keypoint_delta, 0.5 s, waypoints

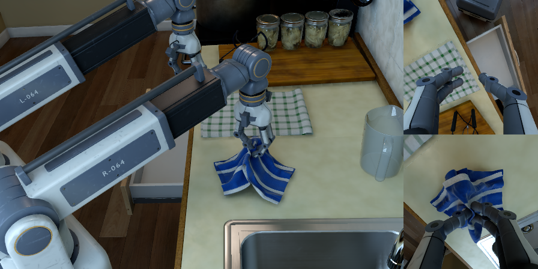R 85 688 815, 3 100 1, 85 -2 -53, 0, tips 0 -6 143, 12 8 145, -12 8 146. L -82 625 1070, 0 100 -1, -85 0 53, 26, tips 0 23 145, 12 -21 147, -12 -21 146. Camera 1693, -4 61 79, 100 7 0

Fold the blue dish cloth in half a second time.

R493470538497499517493501499t500508496i500492497m500493498 L493500508515499511487500494t500500500i500500500m500500500
